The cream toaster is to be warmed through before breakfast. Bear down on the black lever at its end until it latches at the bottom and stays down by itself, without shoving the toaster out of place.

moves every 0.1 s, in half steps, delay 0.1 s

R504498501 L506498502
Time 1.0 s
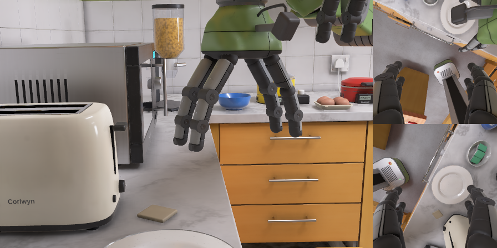C512 R516530374499600496413498451126t518426647i518574647m482574647r482426647e564486435 L551501360498600501464498593126t518574647i518426647m482426647r482574647e618462393

R498492512501494504500
R487486529501484509500
R474478548502474513500
R461470567501464520500
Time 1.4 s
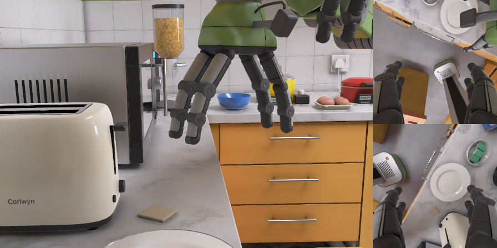C512 R511527381492600496422491438126t518426647i518574647m482574647r482426647e565487439 L551501360498600501464498593126t518574647i518426647m482426647r482574647e618462393

R454464581503456522500
R451464589506452525500
R450466591505452527500
R448468592505452527500e507514558
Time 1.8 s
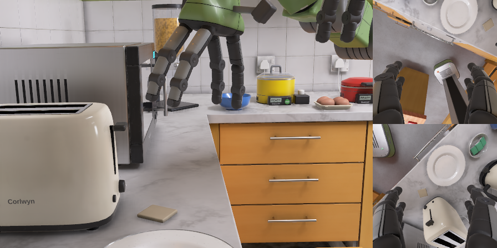C512 R500520398477597493447481417126t518426647i518574647m482574647r482426647e567490451 L551501360498600501464498593126t518574647i518426647m482426647r482574647e618462393

R448470590506452525500e507514558
R450476586504454525500e504514554
R453484577503458522500
R455490565503466520500
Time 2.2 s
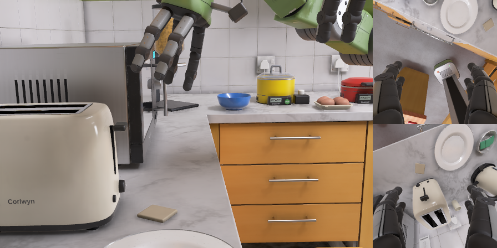C512 R488515416463592484483477404126t518426647i518574647m482574647r482426647e569494464 L551501360498600501464498593126t518574647i518426647m482426647r482574647e618462393

R464500547503474516500
R476510525503482510500
R488510510502490505500
Re492518499
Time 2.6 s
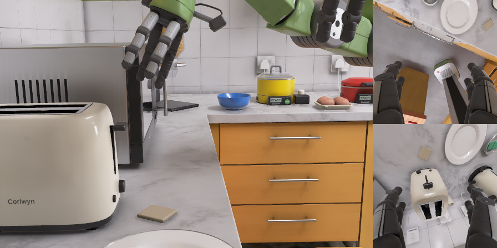C512 R482517423458589480499478403126t518426647i518574647m482574647r482426647e568497468 L551501360498600501464498593126t518574647i518426647m482426647r482574647e618462393

hold
hold
hold
hold
hold
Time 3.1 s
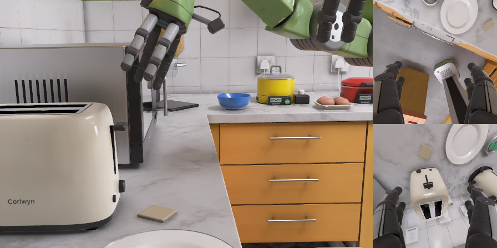C512 R482517423458589480500478403126t518426647i518574647m482574647r482426647e568498468 L551501360498600501464498593126t518574647i518426647m482426647r482574647e618462393

R506496502
hold
R506496500
hold
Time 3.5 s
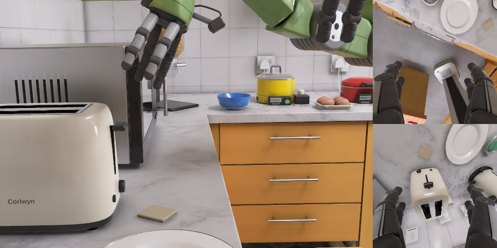C512 R482516423458589480499478403126t518426647i518574647m482574647r482426647e568498468 L551501360498600501464498593126t518574647i518426647m482426647r482574647e618462393

hold
Rt500501500
Rt500517507i500492504m500492504r500508504
Rt500550510i500474509m500474509r500526509
Rt500580502i500450510m500450510r500550510
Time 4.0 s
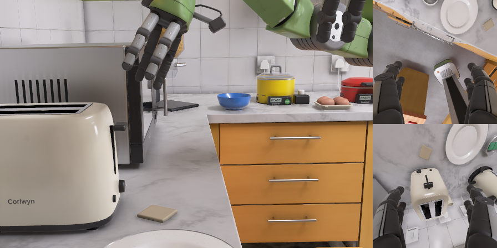C512 R482516423458589480499478403088t518457656i518561652m482561652r482439652e568498468 L551501360498600501464498593126t518574647i518426647m482426647r482574647e618462393

Rt500595479i500450506m500450506r500550506
Rt500567476i500457501m500457501r500543501
Rt500534481
Rt500515490i500487499m500491499r500509499
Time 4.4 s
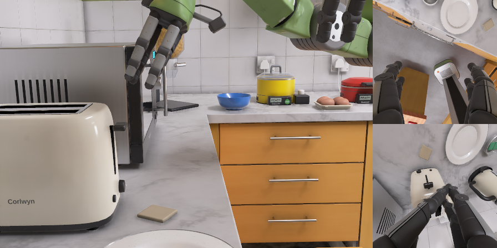C512 R482516423458589480499478403000t518523644i518532658m482515657r482485657e568498468 L551501360498600501464498593126t518574647i518426647m482426647r482574647e618462393

Rt498509492i500479496m500495497r500505497
Rt492499498i500475485m500492486r500508486
Rt485485501i500476466m500496466r500504466
Rt485478502i500485455m500503460r500497460
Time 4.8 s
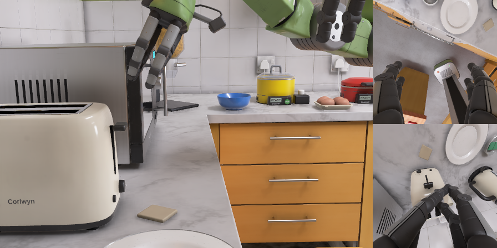C512 R482516423458589480499478403000t511518644i518523650m482506644r482494644e568498468 L551501360498600501464498593126t518574647i518426647m482426647r482574647e618462393

Rt491483501i500489464m500504465r500496465
Rt496491500i500501481m500505481r500495481
Rt498496500i500503496m500504496r500496496
Ri500501496m500502497r500498497
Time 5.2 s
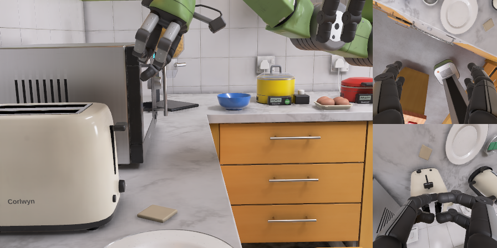C512 R482516423458589480499478403000t501500646i518512613m482511611r482489611e568498468 L551501360498600501464498593126t518574647i518426647m482426647r482574647e618462393

R501500503t499499501i500500496
R486514503
R471532504
R464544506t500501500i500499499
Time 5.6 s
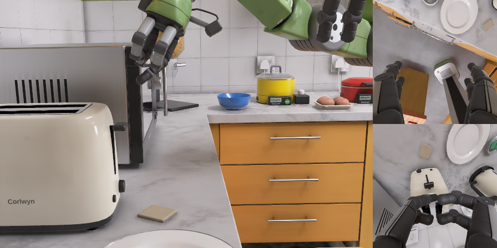C512 R478521424459589480499478402000t500499646i518512609m482511608r482489608e566499468 L551501360498600501464498593126t518574647i518426647m482426647r482574647e618462393

R464550506i500499499
R473550505
R486548503
R497540503
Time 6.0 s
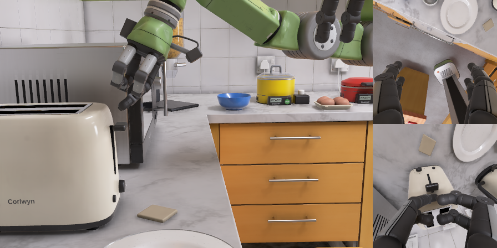C512 R472532425459589480499478402000t500500646i518511608m482511608r482489608e563503469 L551501360498600501464498593126t518574647i518426647m482426647r482574647e618462393

R502534501
R504532501499500502500
R504540501t500499501
R504546499t500498502
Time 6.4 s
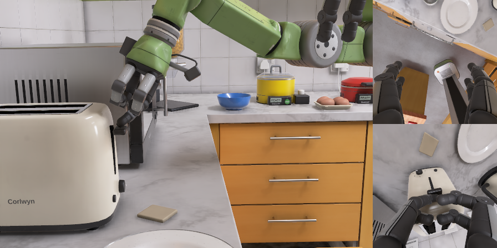C512 R471539425457588480500477403000t500503645i518511608m482511608r482489608e565507469 L552501360498600501464498593126t518574647i518426647m482426647r482574647e618462393

R504548499t500497502
R503550499t500495503
R503552497
R503552499t501493503
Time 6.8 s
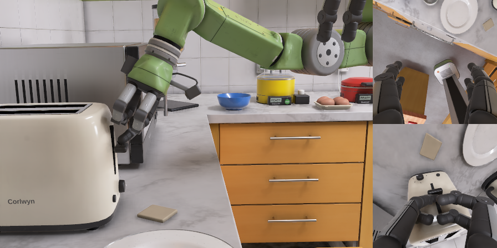C512 R471547425457588480500477403000t500504645i518511608m482511608r482489608e566512470 L552501360498600501464498593126t518574647i518426647m482426647r482574647e618462393

R503548499t501493504
R504544499t501492504
R505540498t501491505
R503518499t501495502
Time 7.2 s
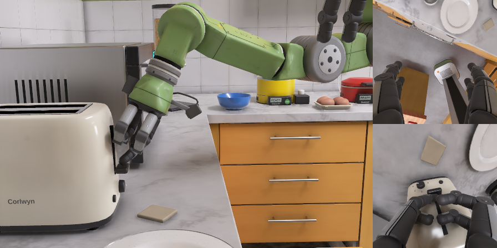C512 R471553425457588480500477403000t500502646i518511608m482511608r482489608e567514470 L551501360498600501464498593126t518574647i518426647m482426647r482574647e618462393

hold
Rt501493503
hold
R506510500t501492504 L503500499
R509494499
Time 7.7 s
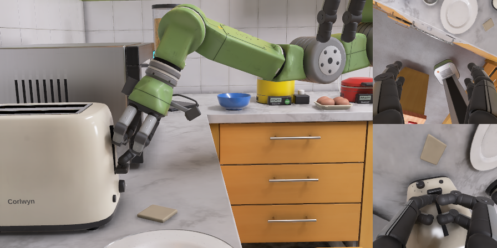C512 R471553425457588479500477403000t500502646i518511608m482511608r482489608e567515470 L552501360498600501464498593126t518574647i518426647m482426647r482574647e618462393

R513472500t501491504
R525444501
R540420502t500501500
R554418503t500505498
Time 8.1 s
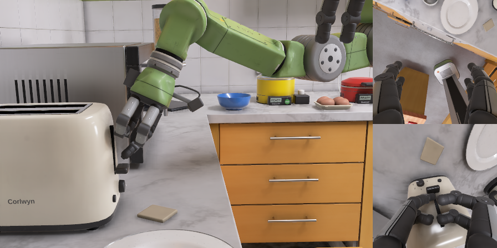C512 R476543425458588480500477403001t501494649i518511608m482511608r482489608e569512470 L551501359498600501464498593126t518574647i518426647m482426647r482574647e618462393

R564424500t500506498
R562438499
R553452500
R540466500
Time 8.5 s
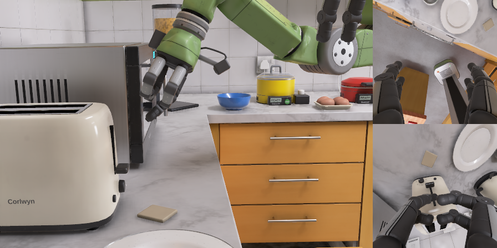C512 R487531425457588480500477403000t501500647i518511608m482511608r482489608e575510471 L552501360498600501464498593126t518574647i518426647m482426647r482574647e618462393

R528478499
R517488500
hold
hold
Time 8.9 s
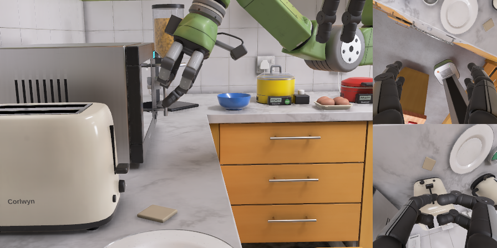C512 R491527425458588480500477403000t501500647i518511608m482511608r482489608e577509472 L551501360498600501464498593126t518574647i518426647m482426647r482574647e618462393

hold
Rt500496501i500501504m500501504r500499504
Rt505478506i500509521m500510521r500490521
Rt510454506i500533536m500533537r500467537
Rt515438500i500550534m500550534r500450534
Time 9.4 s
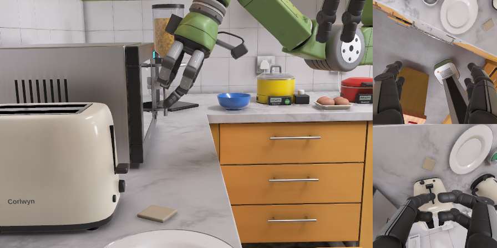C512 R492527425458588480500478403044t507469654i518529637m482529637r482471637e577509472 L551501360498600501464498593126t518574647i518426647m482426647r482574647e618462393

Rt512449495i500553518m500553518r500447518
Rt507469492
Rt504487495i500516498
Rm500505499r500495499
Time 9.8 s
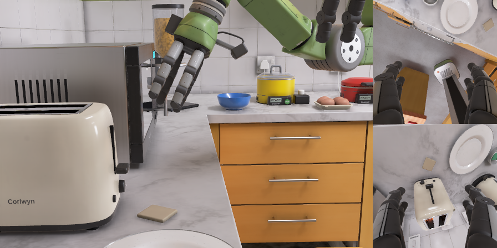C512 R492527425458588480500478403126t517428647i518572647m482573647r482427647e577509472 L551501360498600501464498593126t518574647i518426647m482426647r482574647e618462393

hold
hold
hold
hold
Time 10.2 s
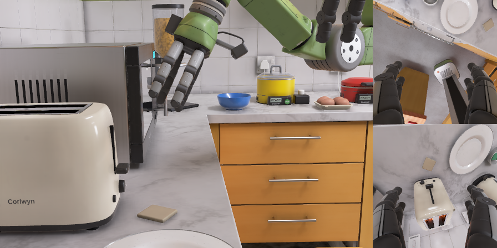C512 R492527425458588480500478403126t518426646i518574647m482574647r482426647e577509472 L551501360498600501464498593126t518574647i518426647m482426647r482574647e618462393

hold
hold
hold
hold
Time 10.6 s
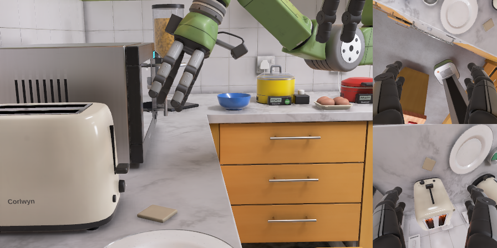C512 R492527425458588480500478403126t518426646i518574647m482574647r482426647e577509472 L551501360498600501464498593126t518574647i518426647m482426647r482574647e618462393

hold
hold
hold
hold
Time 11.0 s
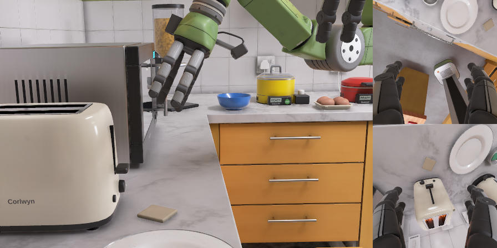C512 R492527425458588480500478403126t518426646i518574647m482574647r482426647e577509472 L551501360498600501464498593126t518574647i518426647m482426647r482574647e618462393

done
